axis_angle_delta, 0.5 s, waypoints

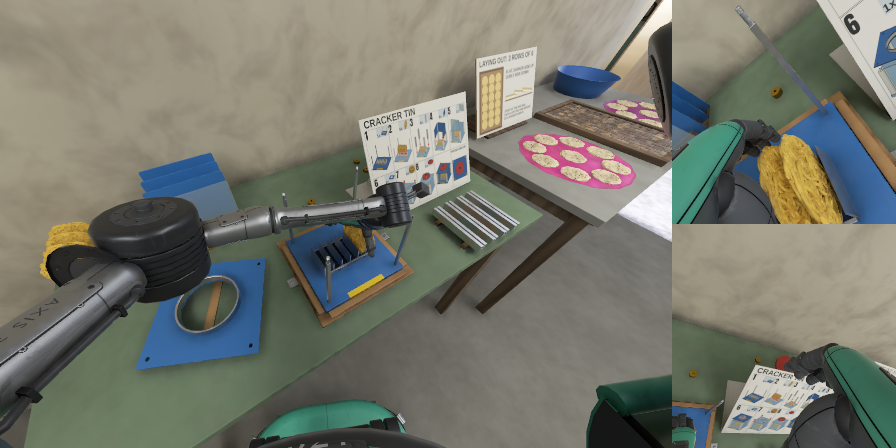R 509 -131 553, 0 0 -100, 100 0 0, 96, tips 15 -12 123, 21 106 124, 4 106 125, -13 107 122, -28 104 102. L 503 -106 77, 1 1 -100, -88 -47 -1, 96, tips 15 21 118, 21 -113 120, 4 -112 122, -12 -112 119, -27 -107 100. Base. Head -7 42. Camera 124 -10 545, 67 -9 -74, -12 -99 1

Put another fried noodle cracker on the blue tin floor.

right position: -0.1 0.0 0.0; rotation: -0.51 0.83 -0.22 0.2
left position: 0.0 0.0 3.0; rotation: -0.99 -0.17 0.00 0.5; thumb: 0.0 -0.3 0.2; index: 0.0 0.1 0.1; middle: 0.0 -0.1 0.0; ring: 0.0 -0.1 0.0; little: 0.0 -0.3 -0.2
base: 0.0 0.0 0.0
head: 0.0 -0.1
